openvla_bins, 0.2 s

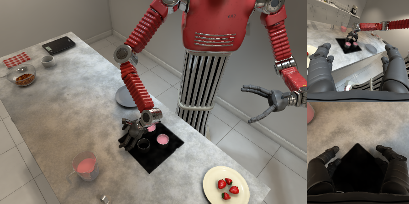R -144 187 1059, -58 52 62, 5 -74 67, 90, tips 18 -53 147, 18 52 147, -18 54 146, -18 -55 146. L 412 8 890, -98 12 14, -7 -94 32, 126, tips 18 74 147, 18 -74 147, -18 -74 147, -18 74 147. Camera 936, 1 -67 -74

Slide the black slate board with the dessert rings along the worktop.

151 134 122 128 128 128 181 128 128 128 128 128 128 128 128 128 128 129 128 128 128 128 128 128 128 255 128 128 128 128 128 128 128 128 128 128 128 128
